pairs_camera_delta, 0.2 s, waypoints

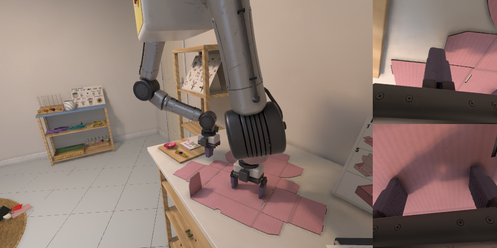R 230 241 749, 7 95 31, 78 15 -61, 94. L 112 145 974, 7 95 31, 77 15 -62, 0. Base. Camera 1293, -7 -95 -31

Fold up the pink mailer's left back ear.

R: position x=+0 y=+9 z=+3 rotation rx=+0.0 ry=+0.0 rz=+0.0 | L: position x=+0 y=+5 z=+3 rotation rx=+0.1 ry=+0.0 rz=+0.0 | base forward=+0 left=+0 turn_left=+0.0
